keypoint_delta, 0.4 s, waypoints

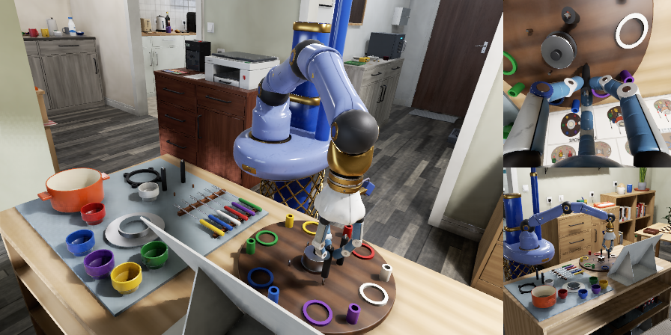R 181 419 503, 0 100 1, 16 0 -99, 10, tips 0 -14 146, 10 6 146, -11 6 145. Base. Camera 531, 2 44 90, 100 -6 0

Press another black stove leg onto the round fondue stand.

R499517502503500487500499506t500509495i489493493m511493494
